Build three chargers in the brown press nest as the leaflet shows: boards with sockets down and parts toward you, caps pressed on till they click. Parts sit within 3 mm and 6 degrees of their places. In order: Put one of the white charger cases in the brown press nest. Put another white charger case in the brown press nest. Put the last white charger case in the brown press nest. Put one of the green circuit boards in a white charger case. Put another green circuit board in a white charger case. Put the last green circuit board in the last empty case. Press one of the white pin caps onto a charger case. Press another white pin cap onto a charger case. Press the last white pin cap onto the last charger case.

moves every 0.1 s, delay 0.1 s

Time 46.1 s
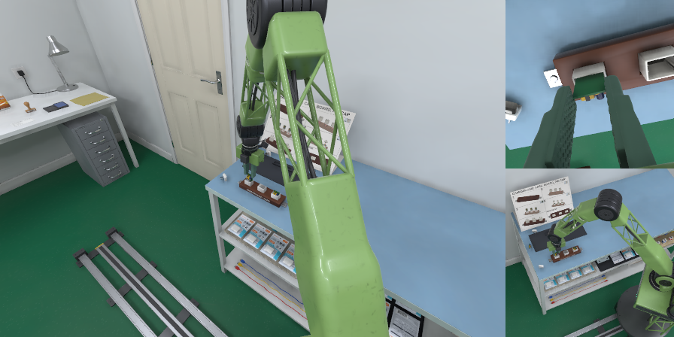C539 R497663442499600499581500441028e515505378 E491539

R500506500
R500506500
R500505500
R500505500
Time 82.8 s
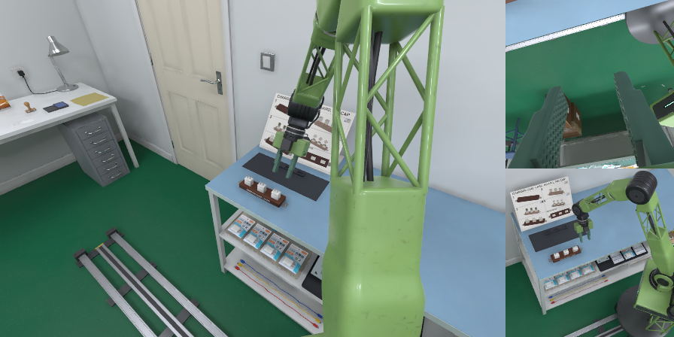C539 R525629403475591467580500441044e543483352 E491539

hold
hold
hold
R500500500
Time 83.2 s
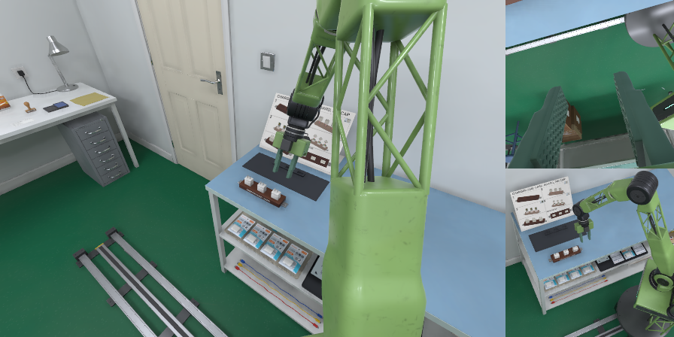C539 R525629403476591468580500441044e543482350 E491539

hold
hold
hold
hold
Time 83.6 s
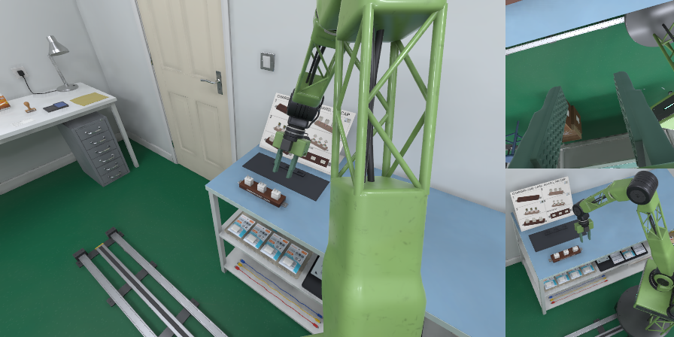C539 R525629403476591467580500441044e543482350 E491539

hold
hold
hold
hold
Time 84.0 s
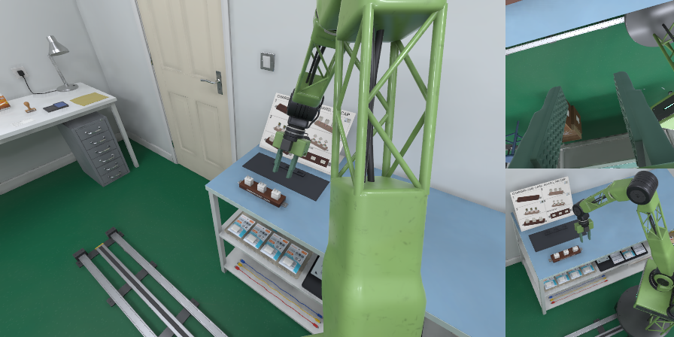C539 R525629403476591467580500441044e543482350 E491539

done
